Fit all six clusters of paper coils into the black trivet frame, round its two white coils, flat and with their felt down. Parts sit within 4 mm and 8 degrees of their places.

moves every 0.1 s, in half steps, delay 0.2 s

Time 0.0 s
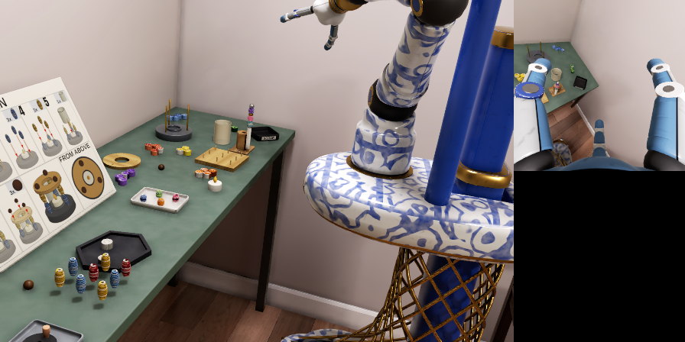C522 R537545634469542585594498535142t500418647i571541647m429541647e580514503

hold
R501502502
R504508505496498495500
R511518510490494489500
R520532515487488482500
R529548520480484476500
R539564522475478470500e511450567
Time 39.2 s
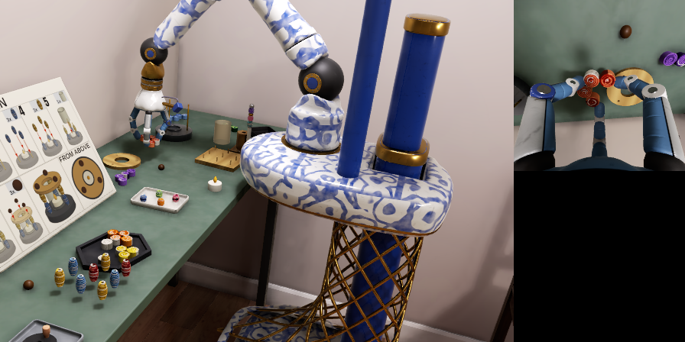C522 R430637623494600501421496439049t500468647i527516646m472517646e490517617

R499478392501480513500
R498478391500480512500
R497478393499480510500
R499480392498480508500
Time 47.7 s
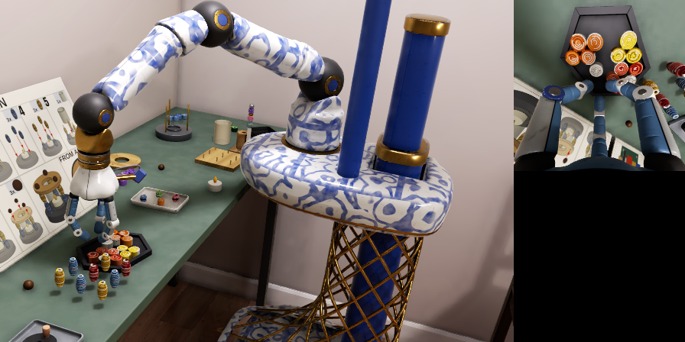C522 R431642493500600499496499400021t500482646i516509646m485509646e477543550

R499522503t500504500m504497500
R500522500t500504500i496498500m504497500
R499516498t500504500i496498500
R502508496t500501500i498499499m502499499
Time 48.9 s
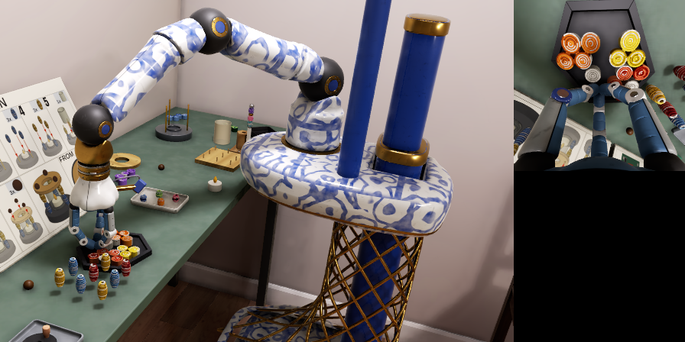C522 R432647492501600499496499400001t500491645i507504645m493503645e477546548

R495490508t500506497i493496496m508496496
R495480510t500506497i492496495m508496495
R500472512t500499501i501501501m499501501
R524472511t500500501i499500500m501500499
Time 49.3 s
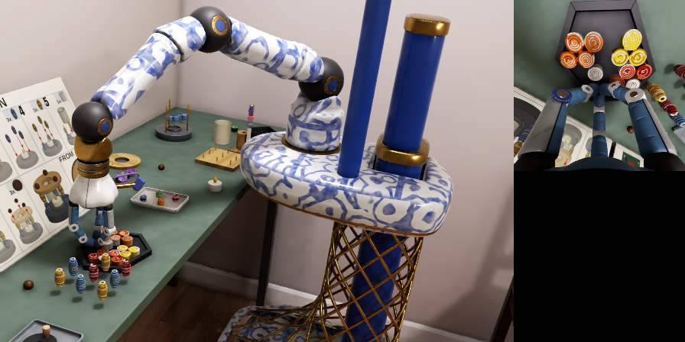C522 R431645493501600499496499400000t500492645i507503645m494503645e476545549

R550476512t500501500
R572482517t500499501i501501501m498501501
R580490519
R572498517
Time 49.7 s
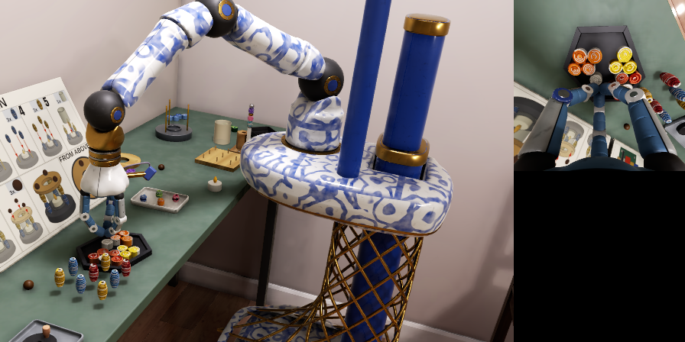C522 R438640495500600499496499400001t500491646i507504645m493504645e479538552

R557504512
R532506506
R511502503
hold
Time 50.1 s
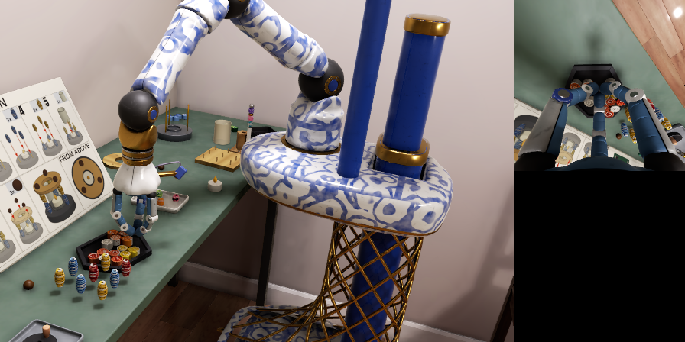C522 R452640498500600499496499400004t500490647i508505646m492505646e485527553

hold
R498510501
R497520499
R499524498
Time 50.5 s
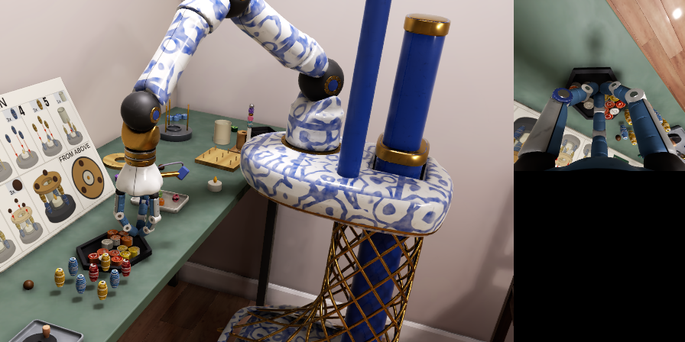C522 R452640498500600499496499400004t500490647i508505646m492505646e485527553

R500522500
R501518502
R500514500
R498506497
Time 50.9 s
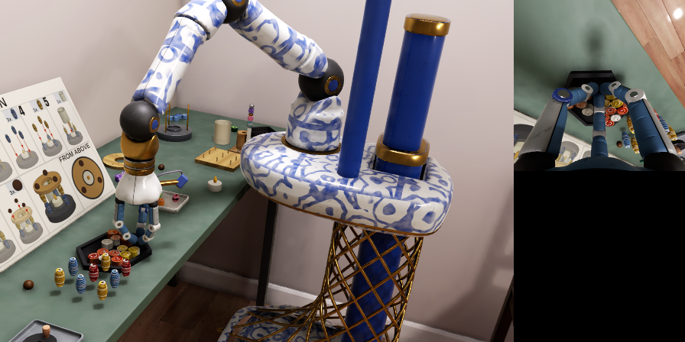C522 R452645498501600500496500400004t500490647i508505646m492505646e484530552

R497502495
R497500495
R497500495
R499500494
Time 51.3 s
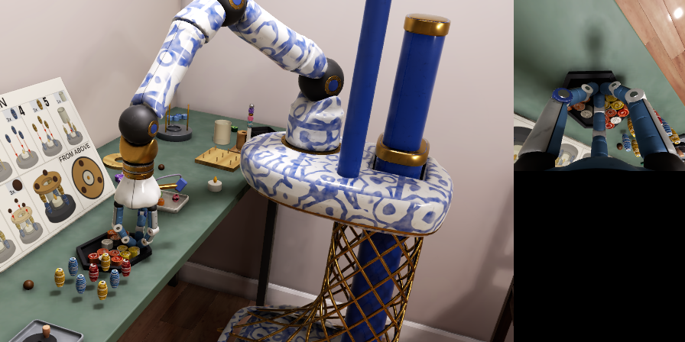C522 R451647498501600499496500400004t500490647i508505646m492505646e483531551

R500500496
R498498497
hold
R502496503
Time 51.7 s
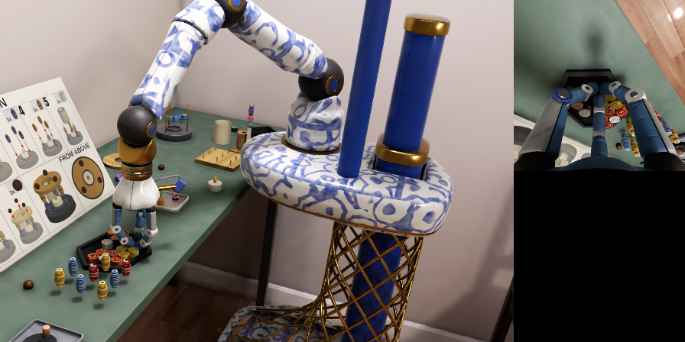C522 R451647497501600500496500400004t500490647i508505646m492505646e483532551

R505490508
R505480508
R504472507
R503464505
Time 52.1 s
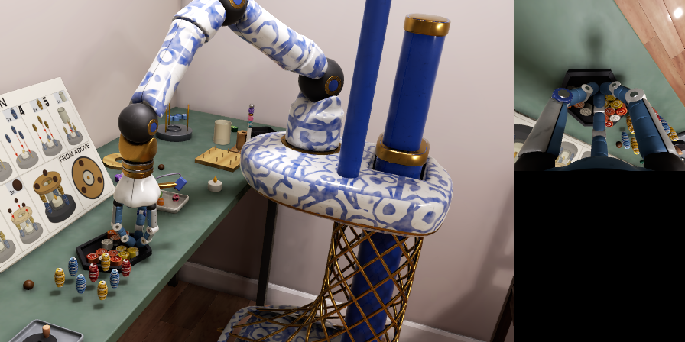C522 R451645497500600499496499400004t500490647i508505646m492505646e483531551

R500464504
R498476501
hold
hold
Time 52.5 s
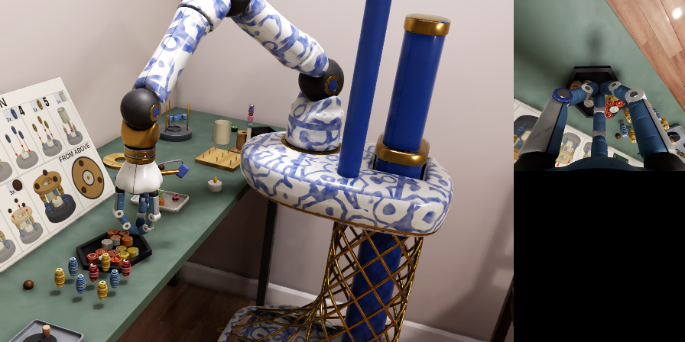C522 R452638498500600499496499400004t500490647i508505646m492505646e485526554

hold
R494492520499500503500t500497500i503502501m497502500
R485484544497500507500t500492500i508504501m492505500
R475478574491500512500t500487500i512507500m488507500
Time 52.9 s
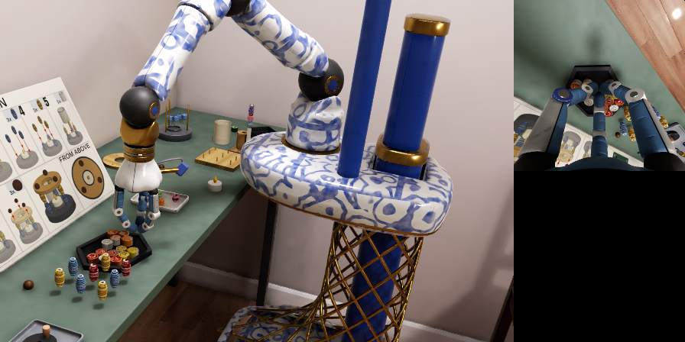C522 R452638498500600499496499400004t500490647i508505646m492505646e485526554

R470478592489500516500t500486500i512507500m488507500
R466478601488498519500
R462478601490498518500i505503500
R459476601493498516500
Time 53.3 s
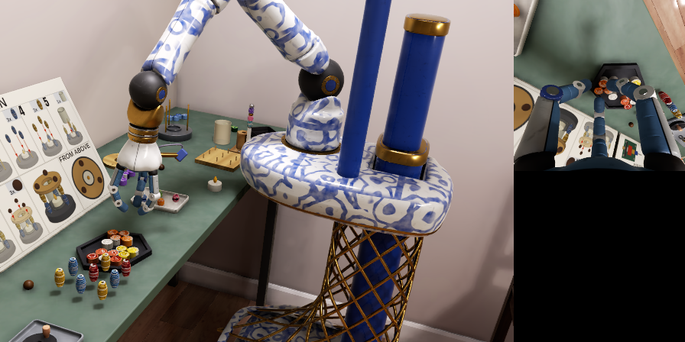C522 R446634515490599493497493400030t500476647i520511646m480511646e488517564

R458476599497498514500
R461480600501498509500
R467484603503498505500
R474494606506500501500
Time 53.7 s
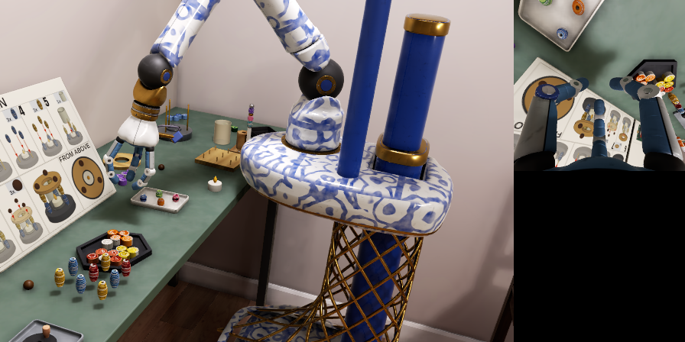C522 R437629536479597488500488401037t500473647i523513646m477513646e492509578

R484502607506500499500
R491512607507500496500
R492518609507500493500
R487528604509498488500
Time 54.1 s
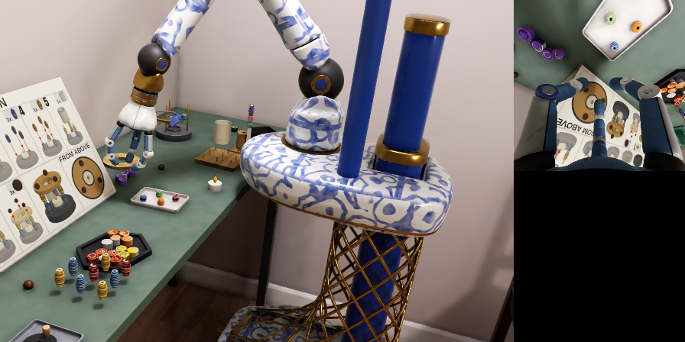C522 R432628559478597491501491400037t500473647i523513646m477513646e493508590

R479534598508496483500
R464542579510494478500
R453544557509492476500
R453540527506492482500
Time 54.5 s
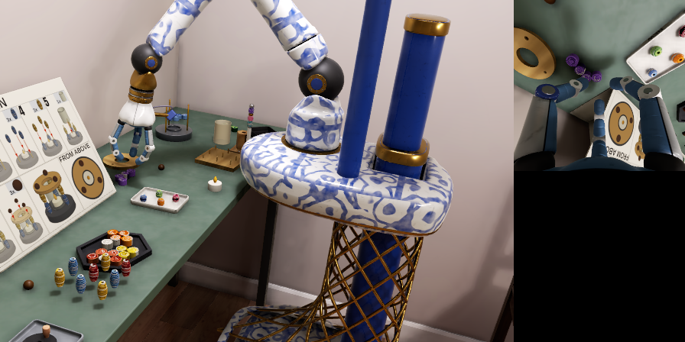C522 R428634581488599496502497400037t500473647i523513646m477513646e489512602

R464528506504496491500
R482514497
hold
hold
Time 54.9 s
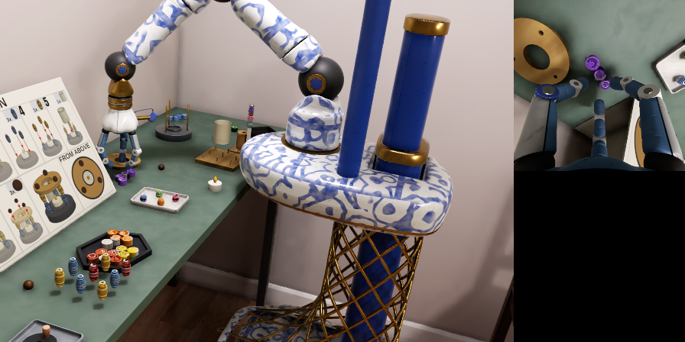C522 R420642586500600499506499400037t500473647i523513646m477513646e478525606

hold
hold
R503508501
R507518503498502501500
R506526501
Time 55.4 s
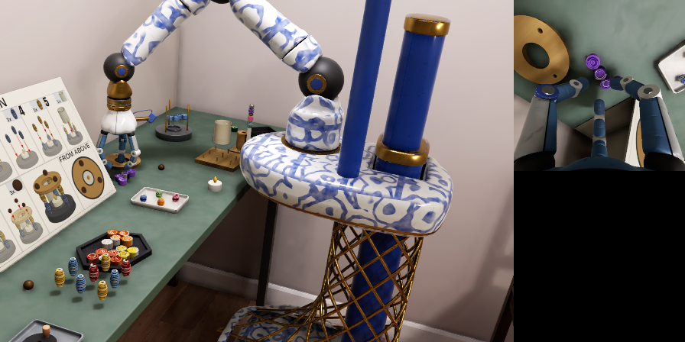C522 R420642586500600500506500400037t500473647i523513646m477513646e478526606

R503528501500502500500
R500524500
R498516501
hold
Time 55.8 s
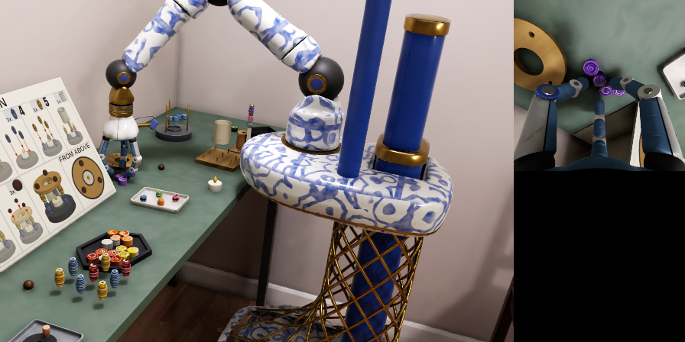C522 R421647586500600499505499400037t500473647i523513646m477513646e476528606

hold
R502500499
hold
Rt500503500i498499500m502499500
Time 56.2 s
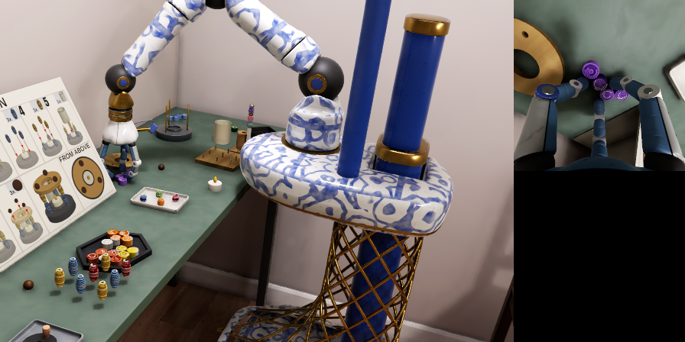C522 R420649586500600499505499400037t500473647i523513646m477513646e475529606

Rt500505500i496498500m504498500
Rt500505500
Rt500505500i496498500m504498500
Rt500505500i496498500m504498500
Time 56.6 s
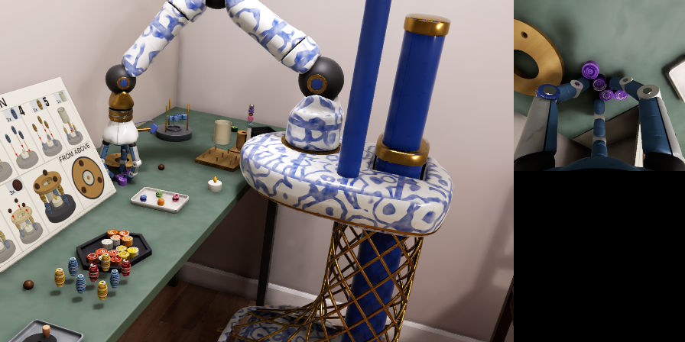C522 R421649586500600499505499400034t500475647i522512646m479512646e475529606

Rt500505500i496498500m504498500
Rt500501500i500499500m504498500
Rt500502499i498498499m502499499
Rt500506497i493496497m506496497
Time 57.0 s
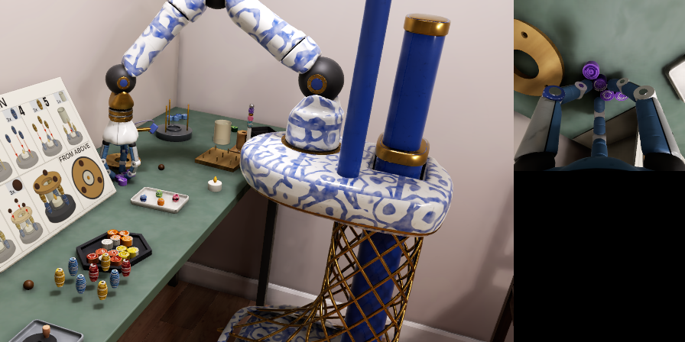C522 R421649586500600499505499400025t500481647i518511647m483510647e475529606

Rt500509496i488494495m509494495
R500498500t500510496i488493494m510494495
R500494500
R500488500
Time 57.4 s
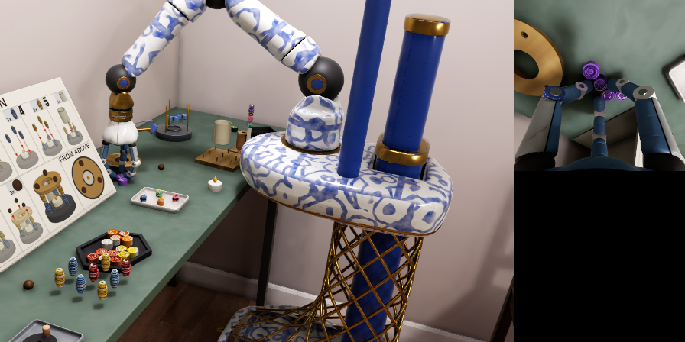C522 R421649586500600499505499400022t500482646i517510647m484509646e475529606

R500480500t500508497
R500474500m509496496
R500470500
R500472500
